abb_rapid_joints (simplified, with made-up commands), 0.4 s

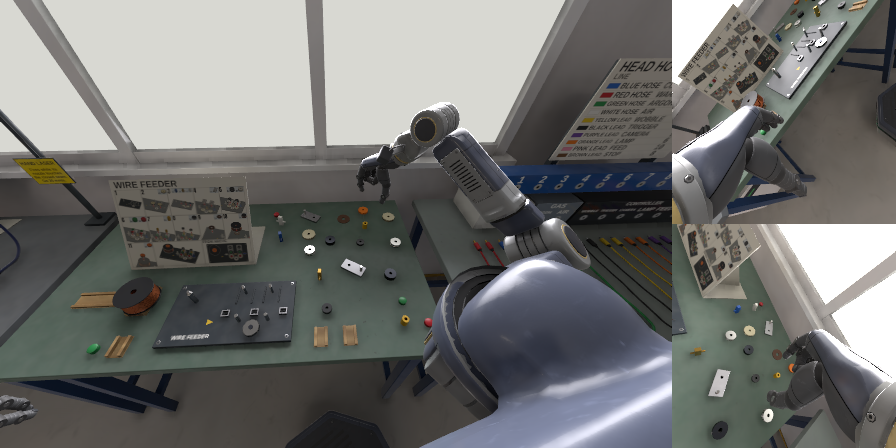R joints 77 79 -59 96 79 -85 3, 481 -391 286, -1 0 -100, 99 17 -1, 38, tips 15 10 124, 16 83 125, 6 44 73, -10 40 65, -21 39 59. L joints 88 59 -64 83 88 -93 -63, 403 437 133, 0 0 -100, -62 78 0, 96, tips 15 12 123, 21 -106 124, 4 -106 125, -13 -107 122, -28 -104 102. Torso joints 630. Base. Head -32 43. Camera 103 -43 646, 62 -38 -69, -52 -85 0
T_ROB_R: MoveAbsJ [77.4,79.4,-58.8,95.6,79.1,-84.9,2.7], v10, fine, tool0;
T_ROB_R: g_MoveTo 38.3;
T_ROB_R: Set_thumb [15.3,9.9,124.4];
T_ROB_R: Set_index [15.5,82.7,125.3];
T_ROB_R: Set_middle [6.1,43.6,73.5];
T_ROB_R: Set_ring [-10.2,39.9,65.4];
T_ROB_R: Set_little [-21.3,39.1,58.7];
T_ROB_L: MoveAbsJ [88.0,58.5,-63.8,83.2,88.1,-93.1,-63.4], v10, fine, tool0;
T_ROB_L: g_MoveTo 96.0;
T_ROB_L: Set_thumb [15.1,12.0,123.1];
T_ROB_L: Set_index [21.1,-105.7,124.2];
T_ROB_L: Set_middle [4.0,-106.2,125.3];
T_ROB_L: Set_ring [-12.5,-106.9,121.5];
T_ROB_L: Set_little [-28.1,-104.4,102.2];
Set_torso [629.7];
Set_base [0.0,0.0,0.0];
Set_head [-31.6,43.3];

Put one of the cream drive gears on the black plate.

T_ROB_R: MoveAbsJ [67.2,73.4,-66.3,87.2,73.4,-74.7,-3.6], v300, fine, tool0;
T_ROB_R: g_MoveTo 40.1;
T_ROB_R: Set_thumb [15.2,8.8,124.4];
T_ROB_R: Set_index [15.5,84.6,125.3];
T_ROB_R: Set_middle [6.0,43.6,73.7];
T_ROB_R: Set_ring [-9.8,40.0,65.9];
T_ROB_R: Set_little [-20.9,39.1,58.9];
T_ROB_L: MoveAbsJ [88.1,58.5,-63.8,83.2,88.1,-93.1,-63.4], v10, fine, tool0;
